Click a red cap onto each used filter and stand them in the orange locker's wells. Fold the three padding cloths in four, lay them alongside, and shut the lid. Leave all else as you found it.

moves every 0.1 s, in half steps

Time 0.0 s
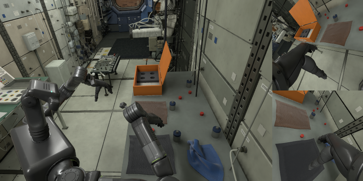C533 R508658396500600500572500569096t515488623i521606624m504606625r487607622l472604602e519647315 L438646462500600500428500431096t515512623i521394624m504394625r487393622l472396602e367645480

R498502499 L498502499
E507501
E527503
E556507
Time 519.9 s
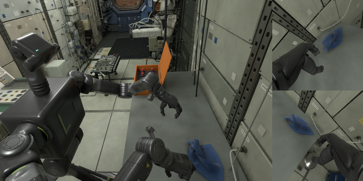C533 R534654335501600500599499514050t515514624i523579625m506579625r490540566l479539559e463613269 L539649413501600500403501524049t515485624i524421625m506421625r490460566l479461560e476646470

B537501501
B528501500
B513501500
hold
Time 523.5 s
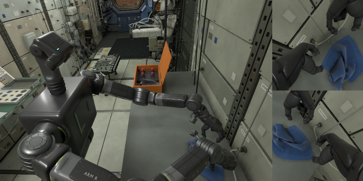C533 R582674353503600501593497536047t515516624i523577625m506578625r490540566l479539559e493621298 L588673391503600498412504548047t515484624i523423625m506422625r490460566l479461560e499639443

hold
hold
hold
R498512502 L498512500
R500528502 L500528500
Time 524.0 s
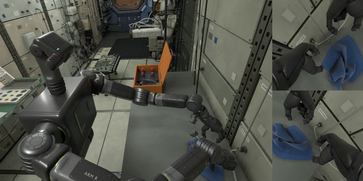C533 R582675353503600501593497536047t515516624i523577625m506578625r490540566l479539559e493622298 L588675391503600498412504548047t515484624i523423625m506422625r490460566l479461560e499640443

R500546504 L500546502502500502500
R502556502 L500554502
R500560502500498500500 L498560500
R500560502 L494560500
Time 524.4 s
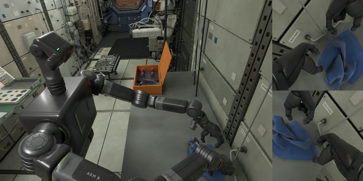C533 R582686353503600501593497537047t515516624i523577625m506578625r490540566l479539559e493627301 L588686391502600499412503548047t515484624i523423625m506422625r490460566l479461560e498642441

R498550502 L492550500
R498538502 L492538502
R498522502 L494522500
hold
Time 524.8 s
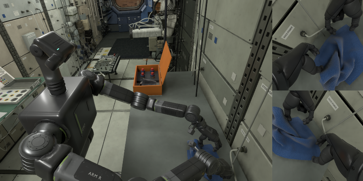C533 R582692353503600501593497537047t515516624i523577625m506578625r490540566l479539559e492631304 L587692391502600499412503548047t515484624i523423625m506422625r490460566l479461560e496645440

L498500500
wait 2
L498502502
R498502498
R498504498500502498500 L498504500
R496506498 L496506500498502498500
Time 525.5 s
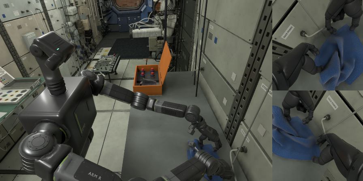C533 R583693353503600501593496536047t515516624i523577625m506578625r490540566l479539559e492631303 L588692391503600499412503548047t515484624i523423625m506422625r490460566l479461560e496645440

R496508500 L496510500
R498508500 L496510502
R498510502 L498510500
R498510500 L498510500
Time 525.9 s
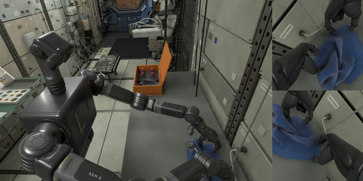C533 R582694353504600501593496536047t515516624i523577625m506578625r490540566l479539559e492632304 L587694391503600498413504549047t515484624i523423625m506422625r490460566l479461560e495646440

R498510500 L498510500
R498510500 L498510500
R498512500 L498512500
R498500500 L498500500t500500501i501500500
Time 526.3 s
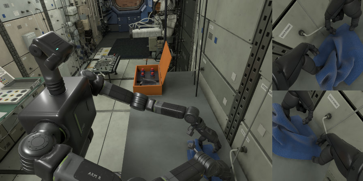C533 R582695353504600501593496536047t515516624i523577625m506578625r490540566l479539559e492632304 L587695391503600498413504548047t515484624i523423625m506422625r490460566l479461560e496646439

Rm501500500
Rt501500501 Lt501500501
hold
hold
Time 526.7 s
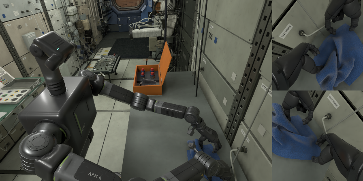C533 R582694353504600501593496536047t515516625i523577625m507578625r490540566l479539559e492632304 L587694391503600498413504548047t515484625i524423625m506422625r490460566l479461560e496646440

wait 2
R498504500 L498504500
R498506500 L498506500
Lt501501500
R498508502 L498506500
L498508500
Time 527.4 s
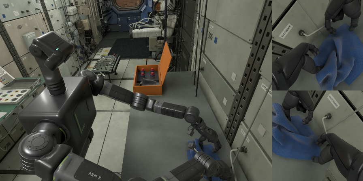C533 R582695353504600501593496536047t515516625i523577625m507578625r490540566l479539559e492632304 L587695391503600498413504548047t515484625i524423625m506422625r490460566l479461560e496646440

Rt500500499
R498508500
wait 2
Rt501503500i500498500m499497500 Lt501497499i500502500m500502500
R498508500t500505501i500495500m500495500 Lt500495500i500505500m500505500
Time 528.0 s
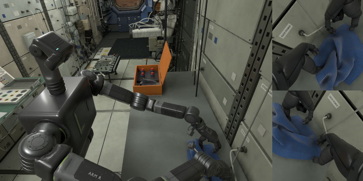C533 R582695353504600501593496536046t515516624i523576625m506577625r490540566l479539559e492632305 L587695391503600498413504548045t515483624i524424625m506423625r490460566l479461560e496646439

Rm500495500 L498508500
Ri500495500m500495500 Li500505500m500504500
R498510500t500505500i500496500m500495500 Lt500496500i500504500m500504500
Rt501506500i500496500m500495500 L500510502t501495500i500504500m500504500
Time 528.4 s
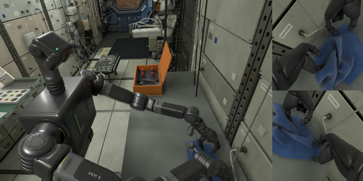C533 R582695353504600501593496536037t514518625i523570625m506571626r490540566l479539559e492632305 L587695391503600498413504548036t514480625i524430625m506428625r490460566l479461560e496646439

Ri500496500m500495500 Li500504500m500504500
Rt501506500i501496500m500494500 Lt500495500i500504500m500504500
Rt500506500i501496500m500494500 Lt500495500i500504500m500505500
R500508500t500507499i500496500m500494499 Lt500495500i500505500
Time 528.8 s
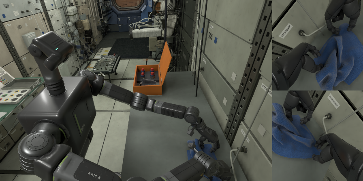C533 R582695353503600501593496536027t515523625i524565625m507564626r490540566l479539559e492632305 L587695391503600498413504548028t514476625i524434625m507433625r490460566l479461560e496646439

Rt500507499i500495500m500494499 L498508500t501494500i500505500m500505500
Rt501506500i500495500m500494500 Lt501494500i500505500m500505500
R498508500t501505500i500495500 Lt501494500i499505500m500505500
Rt501505500i500495500m500495500 L498510502t500494500i499505500m500505500
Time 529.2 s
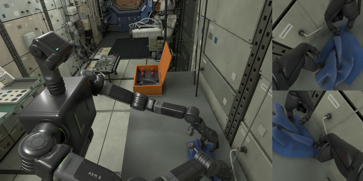C533 R583695353504600501593496536016t514528625i524560626m507558626r490540566l479539559e492632305 L587695391503600498413504548017t515471625i524440626m507438625r490460566l479461560e496646439

Rt501506500i500494500m500494500 Lt500494500i500505500m500505500
R498510500t501506500i499493500m500494500 Lt500494500i500506500m500505500
Rt501507499i499493499m500494499 Lt500494500i500506500m500505500
Rt501508499i499492499m499493499 Lt500493499i500507499m500506499
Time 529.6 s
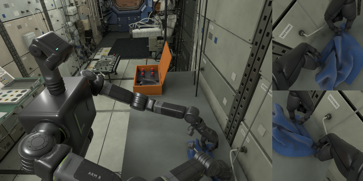C533 R583695353504600502593496536007t514532625i524555626m507553626r490540566l479539559e492632305 L587695391503600498413504548007t515466625i524445626m507443626r490460566l479461560e496646439

Rt501507499i500492498m499493499 L498510502t500493499i499508498m500506499
Rt501502499i499492498 Lt500493499i499507498m500506499
Rt501507498i499496498m500497498r500500499 Lt500498500i499505499m499506500
Rt502512497i498494498m500495497r500500498l500500499 Lm499506500
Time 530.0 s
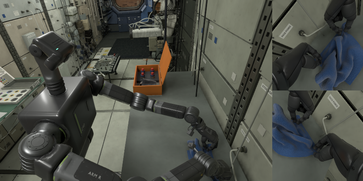C533 R583695353504600502593496536004t514532625i525552626m506550626r490540566l479539559e492632305 L587695391504600498413504549000t516463625i524452625m507447627r490460566l479461560e496646439

Rt502516496i497493497m499494496r500500497l501500497 Lt500494498i500499500m499503498
Rr500500497 Lt500489497i499502499m500505497r500500498l500500499
Rr500500497 Lt501485495i499504499m499507496r500500497l501500497
Rr500500497l500500498
